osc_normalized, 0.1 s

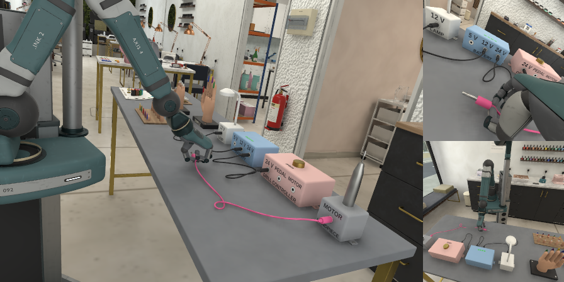R 176 473 13, -18 11 -98, 54 84 0, 0, tips 18 37 105, 20 53 107, 7 43 69. Base. Camera 843 -116 396, -68 66 -32, 65 75 14

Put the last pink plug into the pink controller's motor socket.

[0.058, 0.006, 0.079, -0.009, 0.031, -0.075, 1.00, 0.000, 0.007, 0.001, 0.003, -0.006, -0.005, 0.000, 0.000, 0.000, 0.000, 0.000, 0.000]
